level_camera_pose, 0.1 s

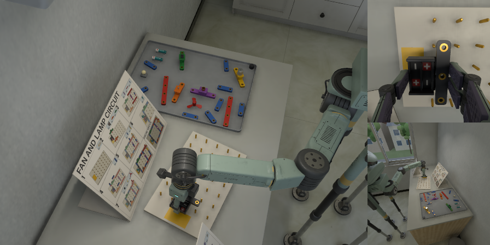R 28 1144 497, 0 100 1, 47 -1 88, 61. Base. Camera 1227, 2 82 58, 100 -3 0
R507786374500600501547499588061 B500500500

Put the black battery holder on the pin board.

R506789371500600500547500588053
